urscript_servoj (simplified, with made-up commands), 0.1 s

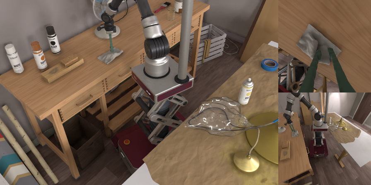R joints 99 39 28 115 -32 33 -27, 136 -454 916, 0 0 -100, -38 -93 0, 25. Torso joints 238. Camera 789 1157 2111, -34 -64 -69, -87 50 -3
servoj([1.7357, 0.6885, 0.4913, 2.0122, -0.5611, 0.5677, -0.4690])
rq_move(189)
set_torso([0.238])

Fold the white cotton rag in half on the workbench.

servoj([1.7266, 0.6956, 0.4810, 2.0139, -0.5681, 0.5570, -0.4614])
